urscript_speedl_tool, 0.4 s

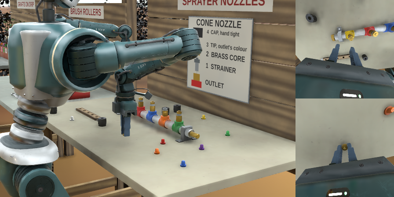R -79 452 1511, 0 100 1, 39 1 -92, 18. L -99 328 1949, 1 100 0, 14 0 -99, 33. Base. Camera 499, 0 21 98, 100 0 0

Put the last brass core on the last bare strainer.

speedl(in_tool([0.191, -0.091, -0.082, -0.01, 0.01, 0.00]), a=5) # right
rq_move(255) # right
speedl(in_tool([0.000, 0.000, 0.000, 0.00, 0.00, 0.00]), a=5) # left
rq_move(179) # left
set_base([0.000, 0.000, 0.000])
